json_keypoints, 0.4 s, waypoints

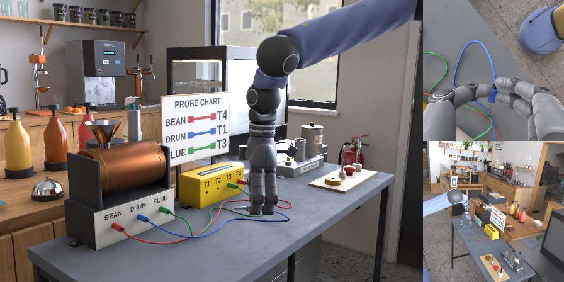R 676 -77 70, 1 2 -100, -82 57 0, 4, tips 0 -14 157, 15 12 160, -15 14 160. Base. Camera 87 552 397, 76 -63 -19, -64 -77 1
{"arm": {"points": [674.9, -79.0, 189.7, 685.9, -83.5, 69.7, 666.2, -69.7, 69.7], "thumb": [0.0, -13.7, 157.1], "index": [15.2, 12.0, 159.9], "middle": [-15.2, 13.6, 160.4]}, "base": [0.0, 0.0, 0.000]}

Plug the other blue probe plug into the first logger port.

{"arm": {"points": [736.6, -110.3, 193.2, 745.0, -116.3, 73.2, 735.2, -98.9, 73.3], "thumb": [0.0, -0.6, 149.4], "index": [15.2, 0.5, 153.6], "middle": [-15.2, -0.2, 153.1]}, "base": [-0.1, 0.0, 0.000]}
